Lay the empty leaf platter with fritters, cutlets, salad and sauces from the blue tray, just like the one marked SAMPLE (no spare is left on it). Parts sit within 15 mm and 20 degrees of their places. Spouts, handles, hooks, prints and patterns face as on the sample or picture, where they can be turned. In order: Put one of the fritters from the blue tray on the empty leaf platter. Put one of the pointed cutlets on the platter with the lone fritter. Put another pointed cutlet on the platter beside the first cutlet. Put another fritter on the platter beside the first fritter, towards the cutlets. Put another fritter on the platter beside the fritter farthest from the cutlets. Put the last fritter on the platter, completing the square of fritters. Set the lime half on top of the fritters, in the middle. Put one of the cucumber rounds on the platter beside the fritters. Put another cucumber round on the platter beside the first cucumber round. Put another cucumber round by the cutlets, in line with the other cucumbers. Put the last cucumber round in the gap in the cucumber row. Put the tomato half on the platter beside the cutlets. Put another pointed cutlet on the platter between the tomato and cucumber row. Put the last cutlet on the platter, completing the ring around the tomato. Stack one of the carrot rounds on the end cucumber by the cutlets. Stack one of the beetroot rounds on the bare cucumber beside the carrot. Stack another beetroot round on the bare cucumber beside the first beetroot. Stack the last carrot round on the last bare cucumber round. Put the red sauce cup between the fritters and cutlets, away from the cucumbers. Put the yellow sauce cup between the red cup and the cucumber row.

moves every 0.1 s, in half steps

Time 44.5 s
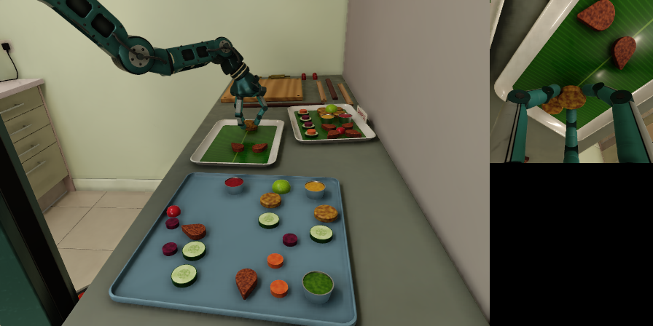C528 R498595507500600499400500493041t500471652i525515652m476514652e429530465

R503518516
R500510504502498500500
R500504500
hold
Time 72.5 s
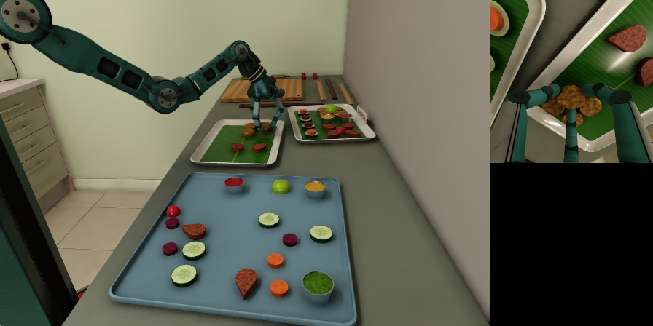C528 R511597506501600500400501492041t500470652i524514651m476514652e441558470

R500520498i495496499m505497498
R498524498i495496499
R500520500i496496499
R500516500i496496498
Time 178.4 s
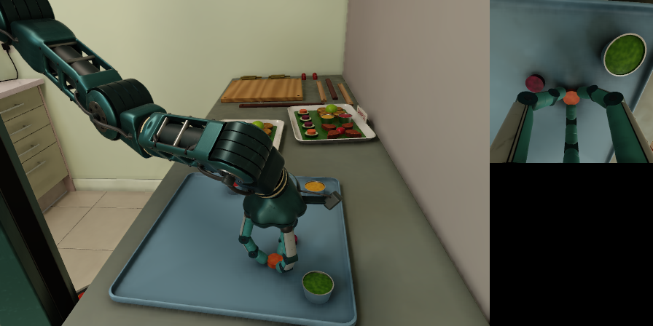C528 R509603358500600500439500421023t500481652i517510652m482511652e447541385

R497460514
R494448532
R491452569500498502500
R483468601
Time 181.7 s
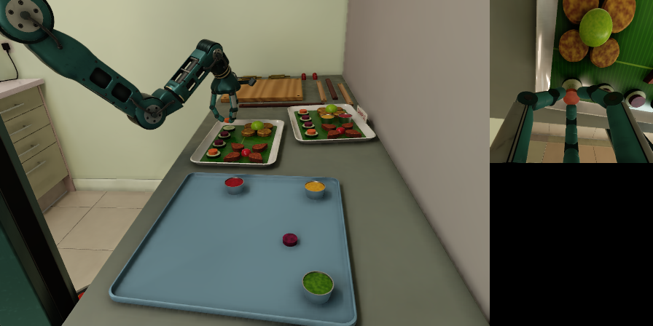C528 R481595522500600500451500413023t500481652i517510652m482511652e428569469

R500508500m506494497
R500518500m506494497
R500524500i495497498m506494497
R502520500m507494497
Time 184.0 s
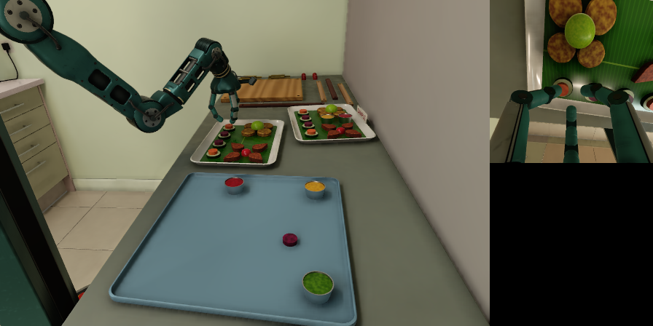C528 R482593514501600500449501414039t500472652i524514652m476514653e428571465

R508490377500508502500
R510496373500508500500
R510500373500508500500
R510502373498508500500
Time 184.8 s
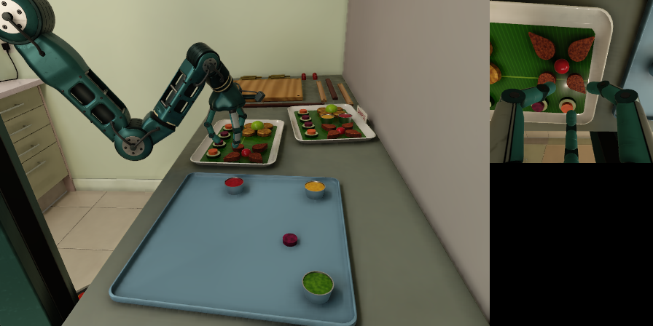C528 R486592462500600501439501421058t500463652i532518652m468519653e427579440

R510500373500508500500
R510500375500508500500
R510504377498508500500
R508504383498508500500
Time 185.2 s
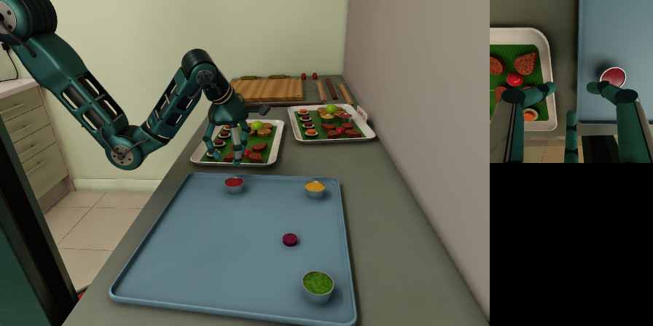C528 R488592436500600501434501425058t500463652i532518652m468519653e427579428

R508508403498508500500
R505514427
R503516456
R503514478500502500500
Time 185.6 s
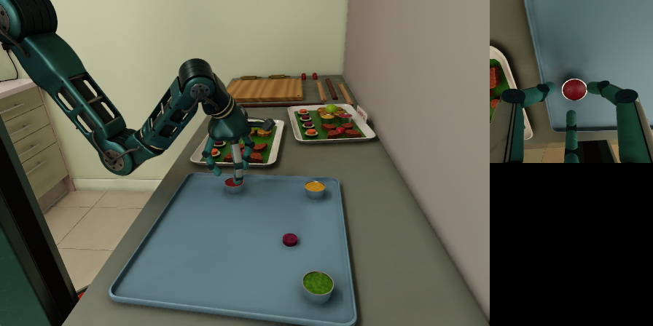C528 R489594420500600500432500427058t500463652i532518652m468519653e427578421

R501508492
hold
hold
hold
R500514502
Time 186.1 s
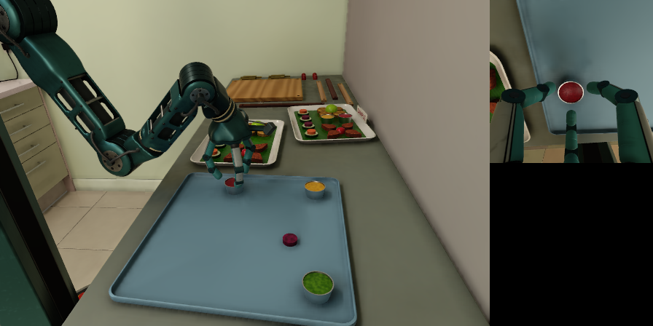C528 R489595419500600501431501428058t500463652i532518652m468519653e427578421

R500526502
R498528502
R500522500498500500500
R500518500
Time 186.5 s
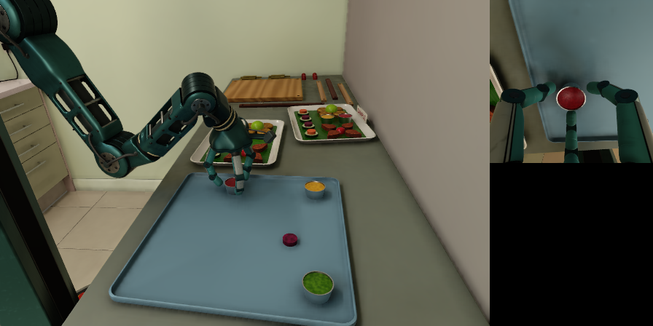C528 R489601419500600500431500428058t500463652i532518652m468519653e424579422

R500514500t500503500i498499500m503498500
Rt500505500i496498500m505497500
R500502500t500505500i496498500
Rt500505500i496498500m505497500
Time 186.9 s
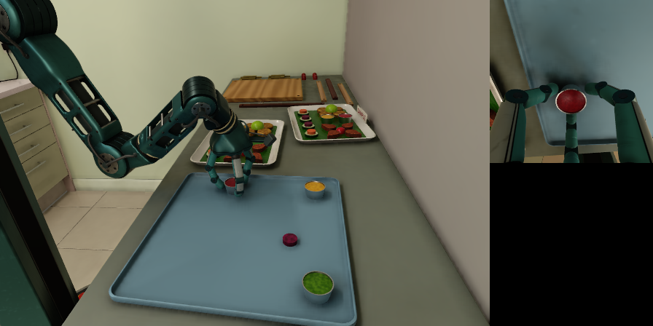C528 R489602419500600500431500428048t500468652i529516652m472516653e423580422

Rt500505500i496498500m505497500
Rt500505500i496498500m505497500
Rt500505500i496498500m505497500
Rt500499500i496498500m500500499
Rt500502499i497499499m504498498
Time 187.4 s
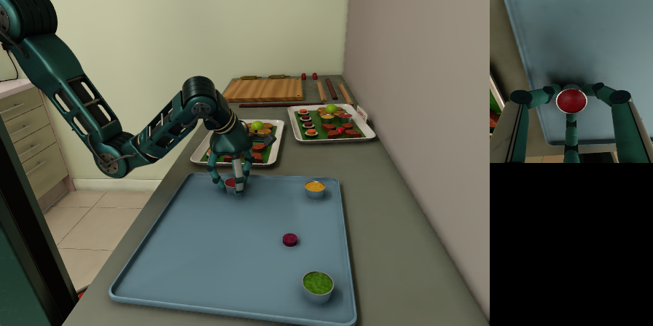C528 R489602419500600500431500428041t500471653i525514653m475514653e423580422

Rt500506497i494496497m508495496
R500498500t500506498i496498498m507496498
R500492500
R500480502500498500500i495497498m507496498
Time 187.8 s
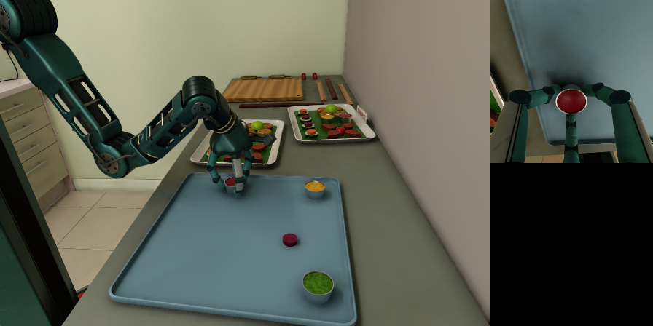C528 R489602419500600500431500428039t500472652i524514652m476514652e424580422

R503464514500492500500t500506499i494496498
R510452531500486500500t500506498m508495497
R518456565500470500500
R526470596500454500500t500504499i496498499m505496498
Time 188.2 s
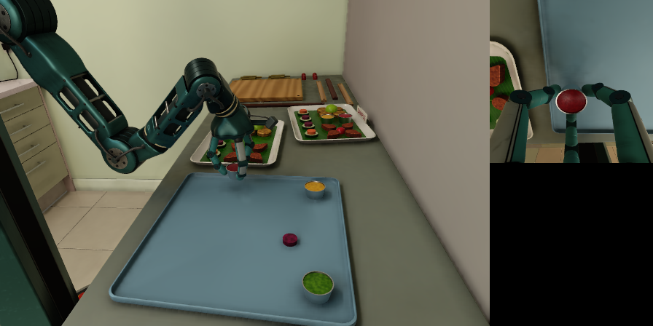C528 R491593426500600500440500420039t500472652i524514652m476514652e430577423

R532486616500446500500t500505499m506496498
R534494620502444500500t500504499m505496498
R534500620502442502500t500505498i495497498m506496498
R534500620502442500500t500506498m507495498
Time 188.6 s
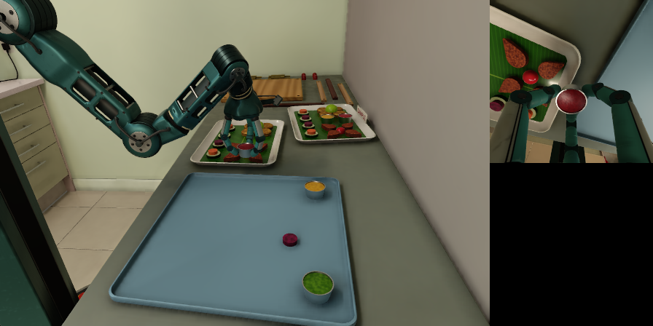C528 R498592450500600500476500403039t500472653i524514652m476514653e439571433

R534500622500442500500i494496498
R534500622500444498500m508495497
R534502618502444500500
R531506610502448500500m507495497
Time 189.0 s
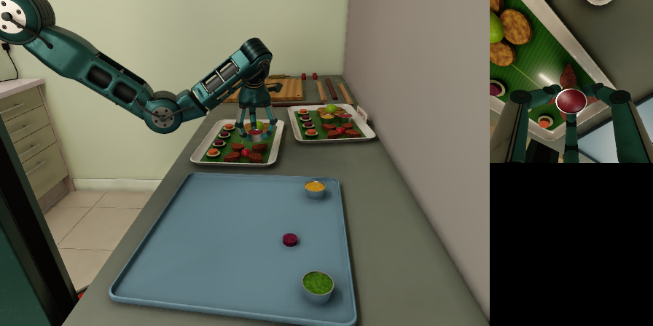C528 R505592475499600499516499401039t500472652i524514652m476514653e449561446

R526512592502456500500
R519518569502468498500
R511518539502480498500
R505516518
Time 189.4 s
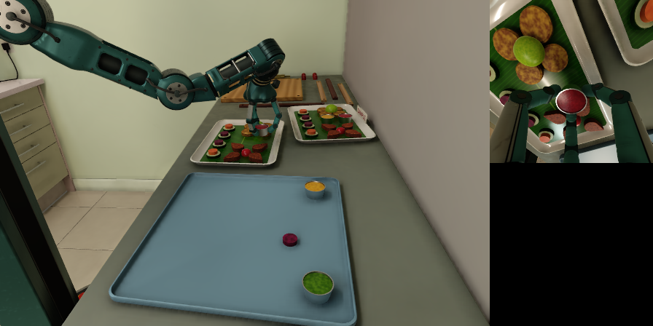C528 R509595491500600500540500409039t500472652i524514652m476514653e455551455

R502510504500498500500t500505498i495497498m506495497
Rt500504499i496497499m505496498
Ri496497499m505496498
Rm505496498
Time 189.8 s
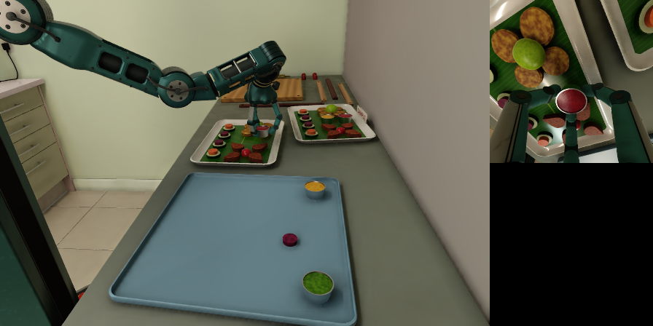C528 R509597491500600500541500409039t500472653i524514652m476514653e455550455

Ri496497498m505496498
R500510498m505496498
R500520498m505496498
R500524498m505496498
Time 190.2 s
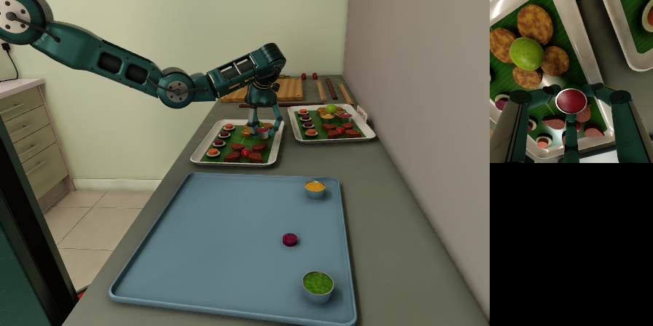C528 R509599491500600500541500409039t500472653i524514652m476514653e455551455

R500520500m505496498
R500516500t500505498m505496498
R500512500t500504499i497498499m503497499
Rt500501500i499499500m501499500
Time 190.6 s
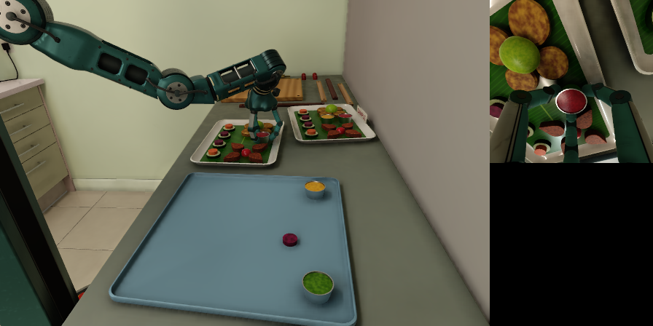C528 R509602491500600500541500409039t500472653i524514652m476514653e454551455

Rt500499500i501500500m499500500
Rt500498500i501501500
Rt500498500i502501500m499501500
Rt500497500i502501500m498501500
Rt500495500i504502500m495503500
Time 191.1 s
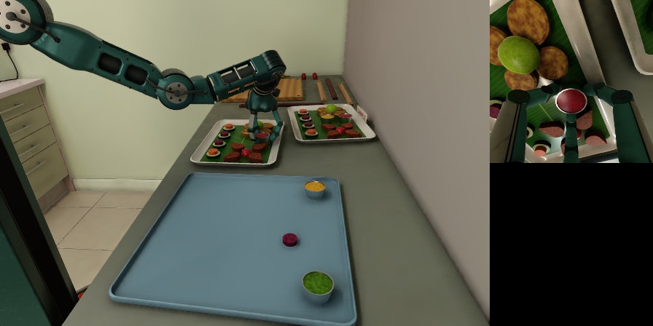C528 R509602491500600500541500409045t500468653i527515652m474515653e454551455

hold
Rt500498500
hold
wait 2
R500490500
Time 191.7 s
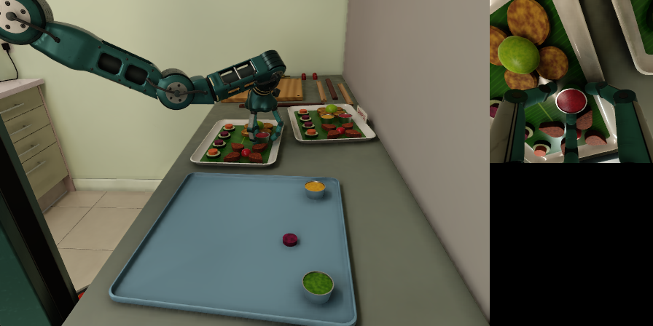C528 R509602491500600500541500409053t500465653i530517652m470517653e454551455

R500480498
R502462494500502500500
R507450480500508500500t500498499i502501500m498501499
R518456445500522500500i503502500
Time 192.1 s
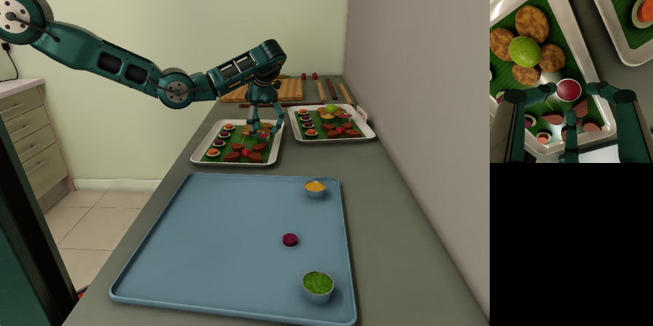C528 R510594488500600500538500407054t500464652i530518652m469518652e455550454

R530472408500536500500t500498500m498501500
R537488387500544500500
R538496383500546500500
R538500381500546500500
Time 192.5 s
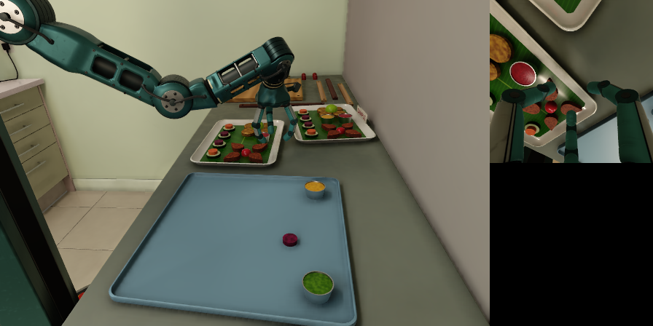C528 R518592465500600500508500400058t500463653i533519652m468519653e456553442

R538500381500546500500
R538500381500546500500
R538500381500548500500
R538500381498548500500
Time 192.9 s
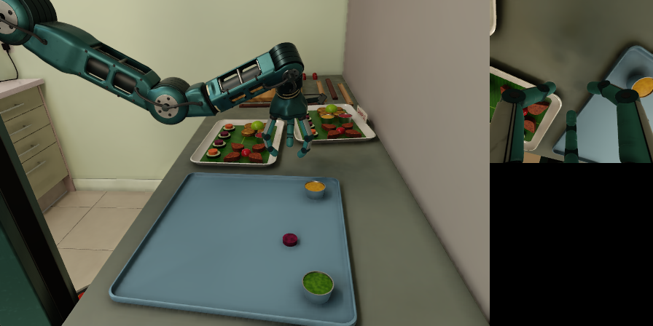C528 R526592441500600501474501403058t500463653i533519652m468519653e457551429

R538500383498546498500
R539502387498544498500
R537504393500542498500
R530508410500536500500
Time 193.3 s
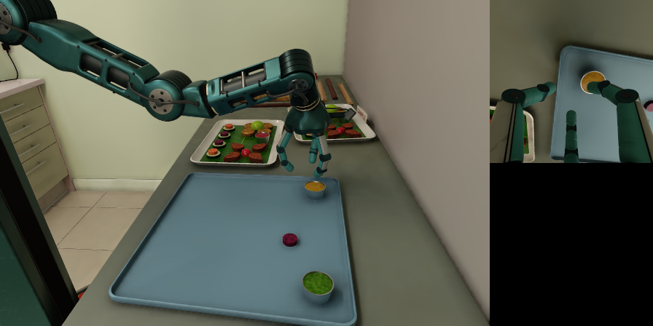C528 R533592418500600501445500416058t500463653i533519652m468519653e460545418

R521512430500528500500
R513514457498516498500
R507514480498508498500
R504510494
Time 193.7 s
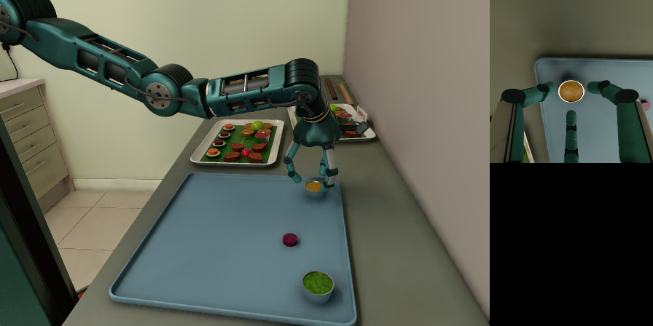C528 R536595410500600500437500423058t500463653i533519652m468519653e461541413

hold
hold
hold
R500512502500512500500
R500524502500522500500
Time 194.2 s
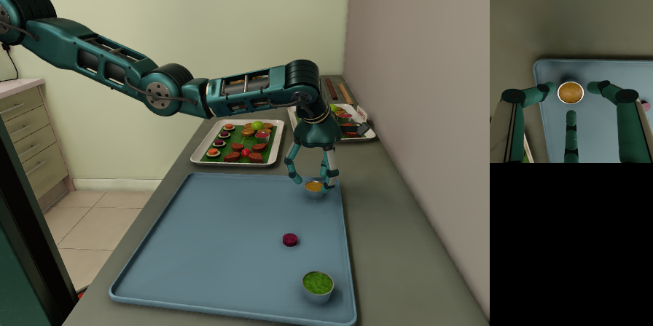C528 R536596410500600500434500425058t500463653i533519652m468519653e461542413

R498530502500520500500
R500524500500514500500
R498518500
R500512500t500503500i498499500m503498500
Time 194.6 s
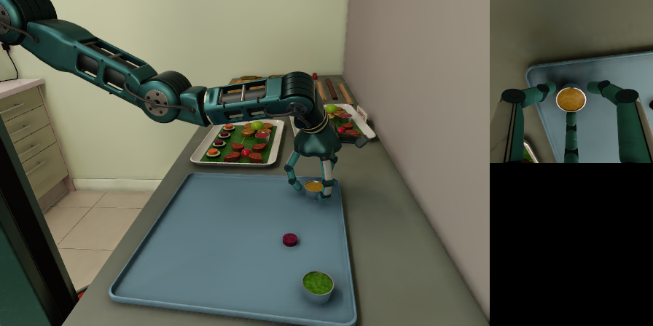C528 R536601410500600500426500432058t500463653i533519652m468519653e459545414

R500506500t500505500i496498500m505497500
Rt500505500i496498500
Rt500505500i496498500m505497500
Rt500505500i496498500m505497500
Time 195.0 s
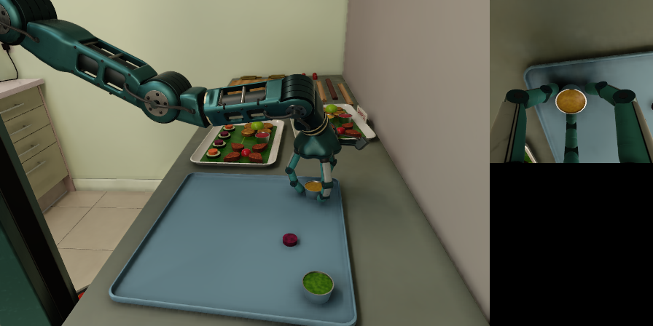C528 R536602410500600500426500432048t500468653i529517652m473516653e459545414

Rt500505500i496498500m505497500
Rt500505500i496498500m505497500
Rt500500499i496498500m501500500
Rt500503499i497498499m504498498
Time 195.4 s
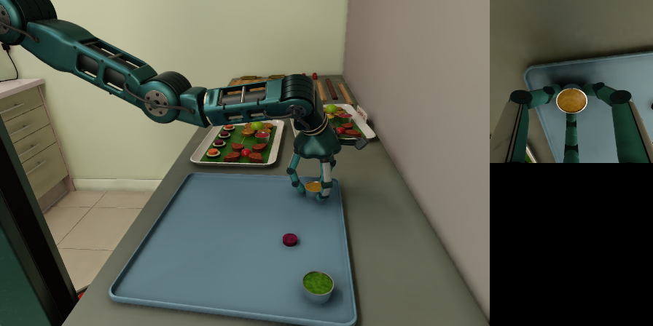C528 R536602410500600500426500432041t500471653i525515653m475514653e459545414

Rt500506497i493496497m508495496
Rt500505499i496498498m506496498
R500490502
R498478504i496497498
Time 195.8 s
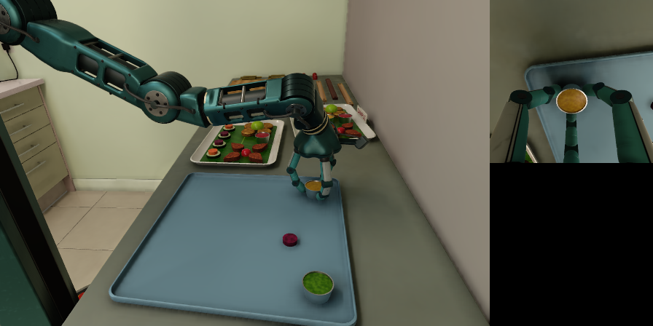C528 R536601410500600500426500432040t500472653i525515652m476514653e459545414

R493462515
R484452531
R468458566
R452472595
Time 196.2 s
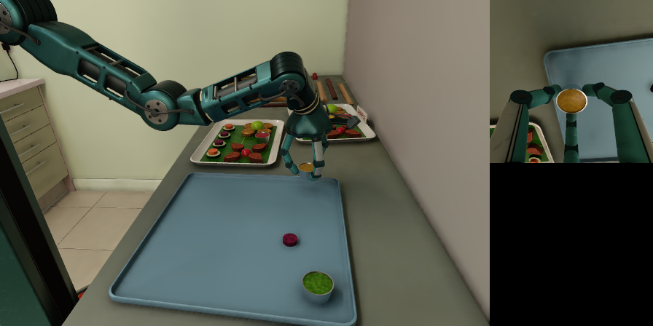C528 R531593419500600500427500432039t500472653i525515652m476514653e457550418

R443488614t500505498i495497498m506496497
R442494620t500506498i494496498m507496497
R442498620m507495497
R440500620
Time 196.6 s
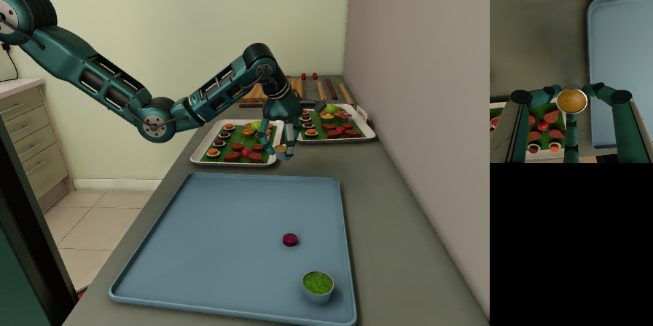C528 R519591444500600500426500432039t500473652i525515652m477514652e448563431

R442500618
R442500620
R442500620
R442500618
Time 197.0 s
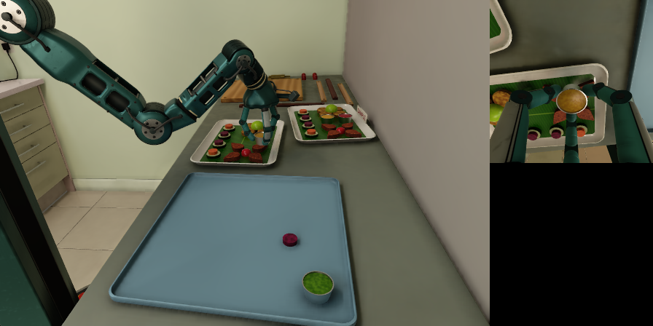C528 R507592468500600500426500432039t500473652i525515652m477514652e441569443

R443500614t500504499i496497499m505497498
R445502610
R454506593
R465508571
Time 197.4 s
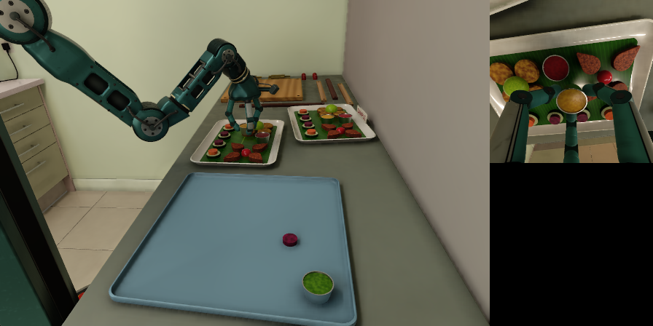C528 R497592489500600500426500432039t500472653i525515652m476514652e434571454

R479510544
R488510525
R497506508
hold
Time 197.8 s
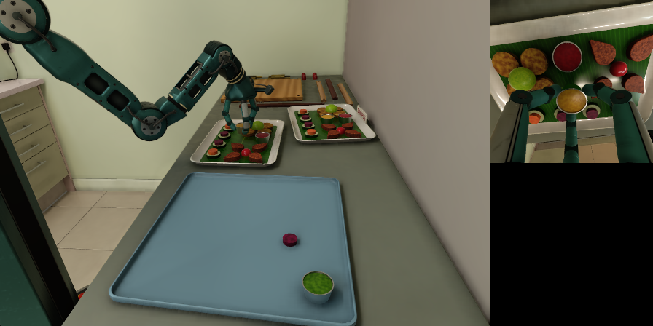C528 R494594494500600500426500432039t500472653i525515652m476514652e432572456

hold
R498516500500502500500
R498530500
R498536500500502500500
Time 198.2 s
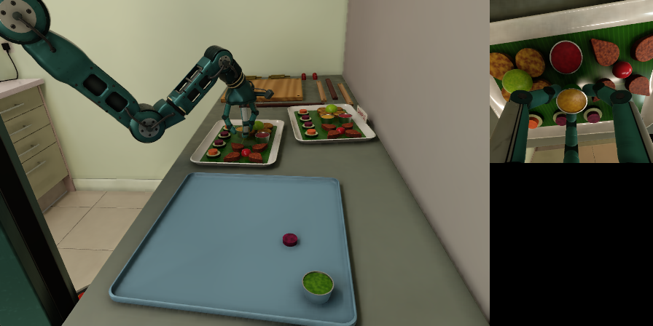C528 R494598494500600500426500433039t500472653i525515652m476514652e431573456

R500528500
R500522500500502500500
R500516500t500503499i497498499m504497499
R500508500t500501500i499499500m501499500
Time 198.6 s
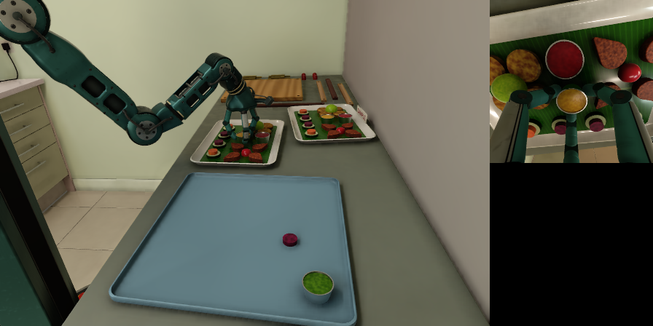C528 R494602494500600500425500434040t500472653i525515652m476514653e429574455

Rt500499500i501500500m499500500
Rt500498500i501501500m499501500
Rt500498500i502501500m498501500
Rt500498500i502501500m498501500
Rt500495500i504503500m495503500
Ri503502500
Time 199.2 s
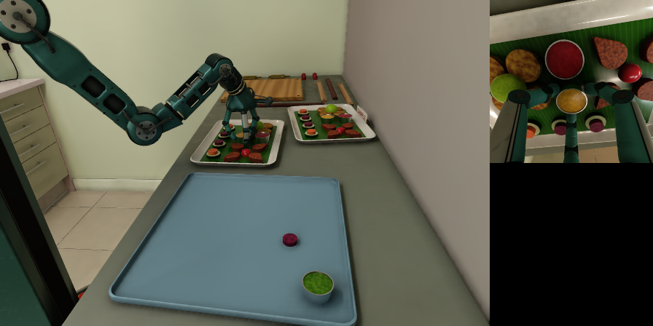C528 R494602494500600500425500434047t500468653i529516652m473516653e429574455

Ri501501500
hold
hold
hold
R500492500
